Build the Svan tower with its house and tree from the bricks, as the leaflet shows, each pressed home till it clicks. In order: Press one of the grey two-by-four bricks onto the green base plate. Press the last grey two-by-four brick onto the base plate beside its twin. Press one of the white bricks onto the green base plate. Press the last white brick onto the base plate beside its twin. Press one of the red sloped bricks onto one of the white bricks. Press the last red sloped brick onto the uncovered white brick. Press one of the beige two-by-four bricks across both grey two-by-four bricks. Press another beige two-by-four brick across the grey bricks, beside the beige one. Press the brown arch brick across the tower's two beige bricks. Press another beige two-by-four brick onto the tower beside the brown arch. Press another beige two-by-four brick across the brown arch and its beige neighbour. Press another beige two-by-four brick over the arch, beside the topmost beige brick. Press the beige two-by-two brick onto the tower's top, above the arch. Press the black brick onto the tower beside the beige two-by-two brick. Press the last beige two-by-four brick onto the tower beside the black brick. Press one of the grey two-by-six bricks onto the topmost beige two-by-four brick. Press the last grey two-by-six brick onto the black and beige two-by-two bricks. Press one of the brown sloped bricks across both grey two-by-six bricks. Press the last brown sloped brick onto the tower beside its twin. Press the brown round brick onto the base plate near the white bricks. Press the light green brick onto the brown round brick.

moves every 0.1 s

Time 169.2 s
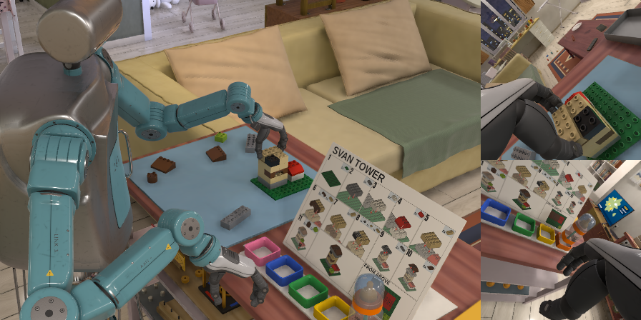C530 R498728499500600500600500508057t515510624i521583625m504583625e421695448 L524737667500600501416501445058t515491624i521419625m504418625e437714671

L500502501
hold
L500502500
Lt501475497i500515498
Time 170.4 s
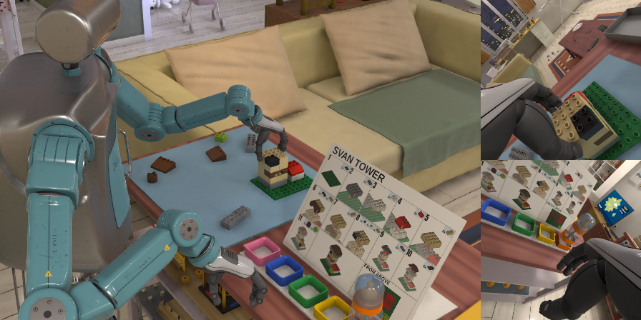C530 R498728499500600500600500508057t515510624i521583625m504583625e421695448 L524738667501600501417501445058t514492624i521420625m504419625e436715670

L499511500
L499507500
L499506500
hold
hold
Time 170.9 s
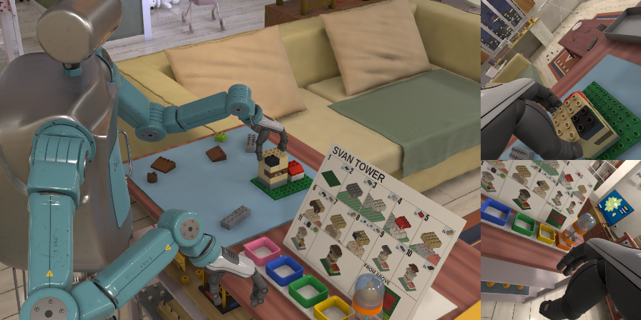C530 R498728499500600500600500508057t515510624i521583625m504583625e421695448 L524738667500600501417501445058t514492624i520420625m504419625e437715670

L499505500t501486499i500508499m500505499
L499503500t500501500i500501500m500501500
Li500499500m500499500
L499502500t500502500i500499500m500499500
Lt500501500i500498500m500498500
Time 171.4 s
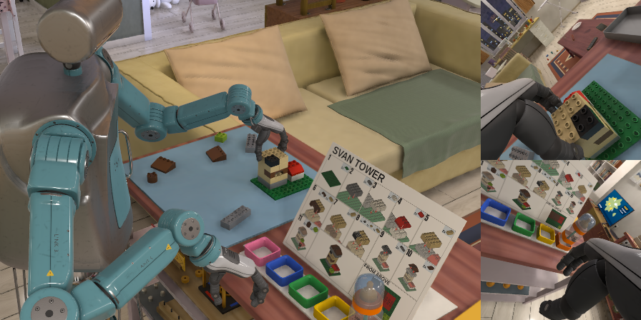C530 R498728499500600500600500508057t515510624i521583625m504583625e421695448 L524738667500600501417500445062t514495624i521418625m503417625e436715670

L499500500t500502500i500498500m500497500
L500498500t500507500i500489500m500490500
L500496500t500511500i500485500m500485500
L500489500t501514499i500484500m501483500
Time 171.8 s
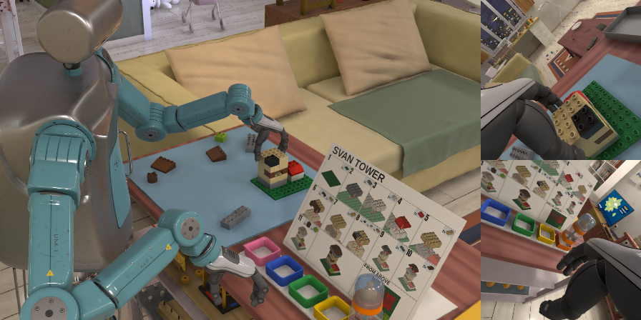C530 R498728499500600500600500508057t515510624i521583625m504583625e421695448 L524738667500600501416500445079t514501624i521407625m503408625e437714670

L500483503500499500500t501511499i500490500m501486501
L497483513500494500500i500495499m500492500
L494489523500489500500i500496499m500496500e500494509
L492499532500485500500
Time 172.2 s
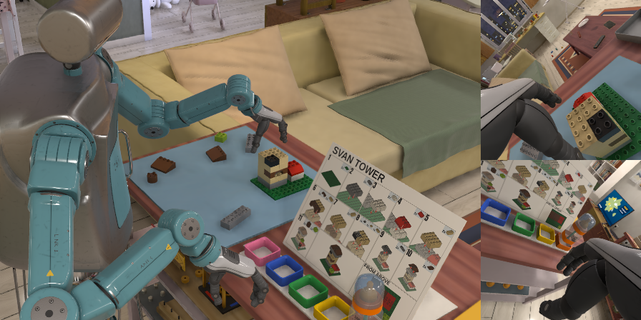C530 R498728499500600500600500508057t515510624i521583625m504583625e421695448 L523732672500600501421500438096t515512623i521398625m504394625e438712672

L491507537500483500500
L491513538500483500500
L491516539500482500500
L490516539500482500500
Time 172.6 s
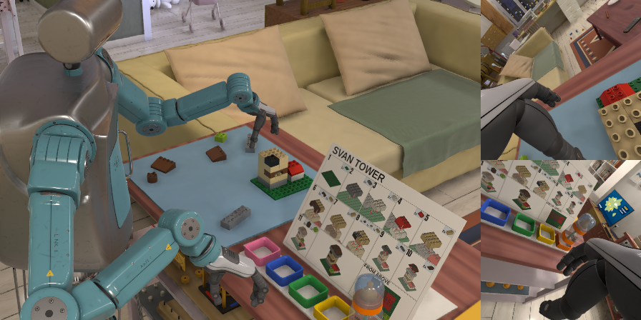C530 R498728499500600500600500508057t515510624i521583625m504583625e421695448 L519736688500600500439500421096t515512623i521394624m504394625e435712675

L490516538500482500500
L490516538501482500500
L491516539501482500500
L491516539500483500500
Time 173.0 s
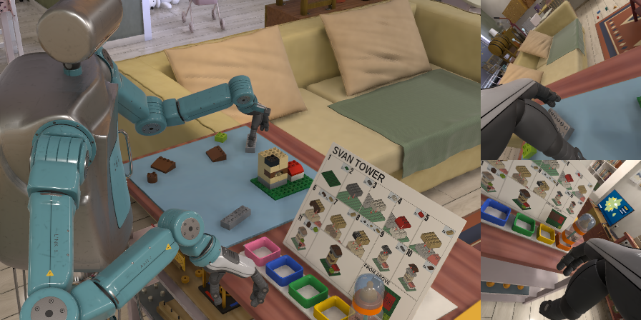C530 R498728499500600500600500508057t515510624i521583625m504583625e421695448 L515743704499600500462500408096t515512623i521394624m504394625e435712676

L491516538500483499500
L491514534501484499500
L493512528501487500500
L495509522501490500500
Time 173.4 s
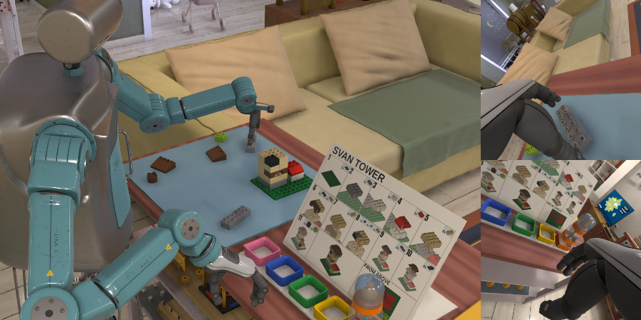C530 R498728499500600500600500508057t515510624i521583625m504583625e421695448 L512749719500600500484500401096t515512623i521394624m504394625e437710676

L496506516500493500500
L498503508500496500500
L499501502
hold
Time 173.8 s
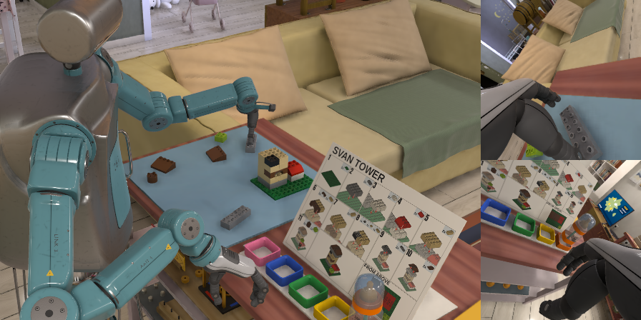C530 R498728499500600500600500508057t515510624i521583625m504583625e421695448 L511751723500600500491500400096t515512623i521394624m504394625e439709676

L500500500
L500502500
L500509500
L500517499500499500500
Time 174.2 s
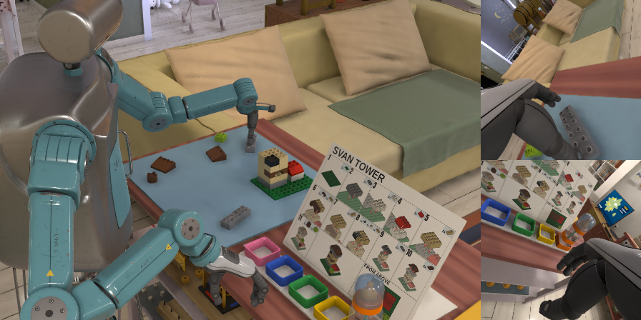C530 R498728499500600500600500508057t515510624i521583625m504583625e421695448 L511752723500600500491500400096t515512623i521394624m504394625e438709676

L500518499
L500515499
L499509500
L500504500
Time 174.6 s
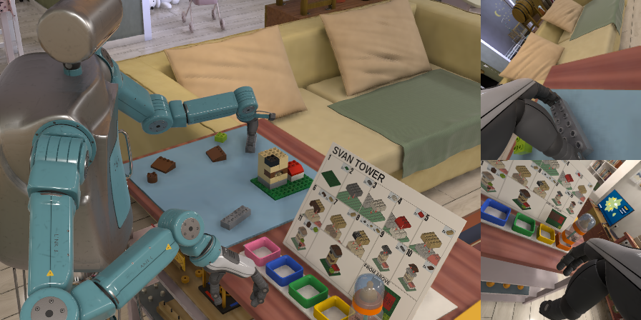C530 R498728499500600500600500508057t515510624i521583625m504583625e421695448 L511758723500600500491500400096t515512623i521394624m504394625e439710675

L500501500
hold
hold
Lt500495501i500505501m500506500
Lt500489501i500511501m500511500
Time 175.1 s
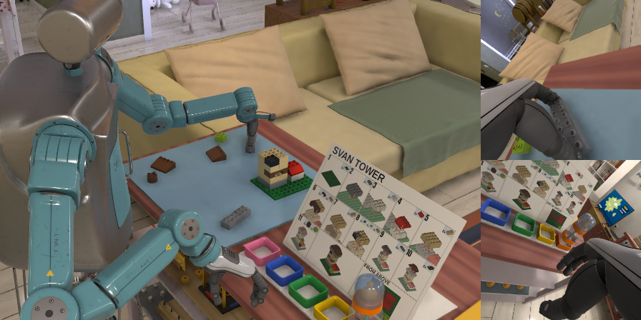C530 R498728499500600500600500508057t515510624i521583625m504583625e421695448 L511758723500600500491500400096t515509624i521397625m504397625e439710675

Lt500493502i500505502m500504500
Lt500485503i500509502m500504500
Lt500472504i500517504m500508501
Lt501465502i500523503m500511500
hold
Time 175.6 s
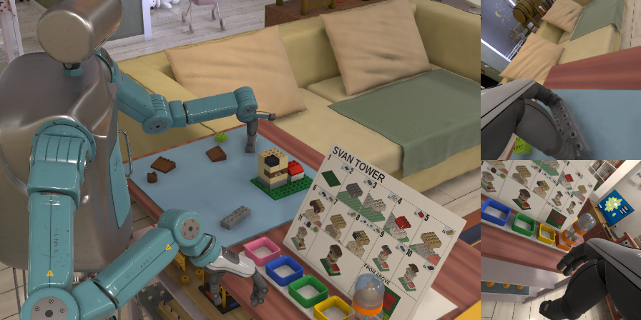C530 R498728499500600500600500508057t515510624i521583625m504583625e421695448 L511758723500600500492500400092t515507624i521400626m504401625e439710675

Lt502464502
hold
Lt502466502
hold
L500496501
L500488500e498496506
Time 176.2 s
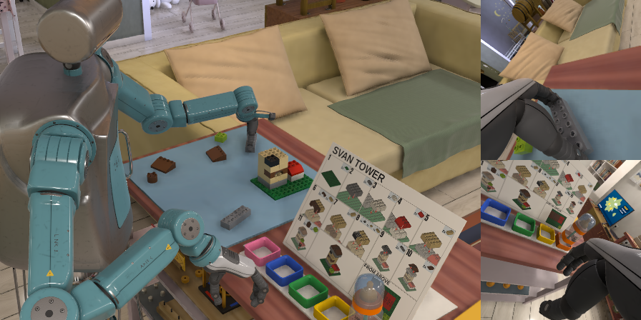C530 R498728499500600500600500508057t515510624i521583625m504583625e421695448 L511757723500600500491500400091t515506625i521400626m504400625e439710675

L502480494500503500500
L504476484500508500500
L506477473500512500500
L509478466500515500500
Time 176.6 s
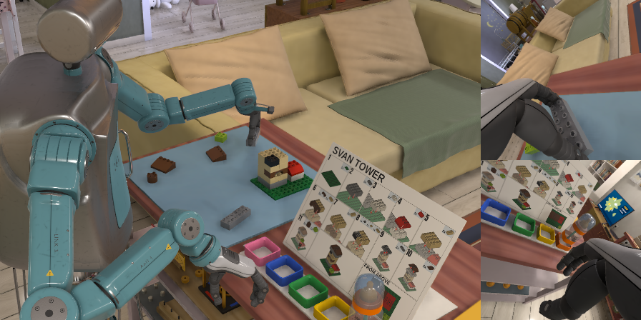C530 R498728499500600500600500508057t515510624i521583625m504583625e421695448 L513748715500600500479500402091t515506625i521400626m504400625e436710677

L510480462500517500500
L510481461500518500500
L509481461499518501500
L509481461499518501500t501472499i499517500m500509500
